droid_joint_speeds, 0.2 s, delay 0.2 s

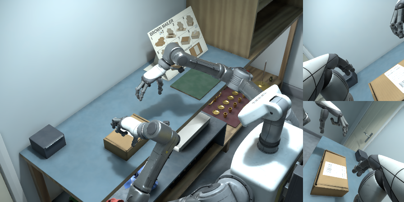R joints 60 51 -31 99 90 -75 -13, 691 -160 181, 6 13 -99, 40 91 14, 96, tips 10 -5 134, 26 107 136, 7 107 135, -11 43 71. L joints 46 24 -38 133 -1 -110 54, 610 109 182, 44 1 -90, -90 -3 -44, 96, tips 10 5 134, 26 -107 135, 7 -107 135, -11 -43 71. Torso joints 620. Base. Camera -194 887 1289, 49 -59 -64, -78 -63 -2

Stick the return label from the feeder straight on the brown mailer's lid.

done
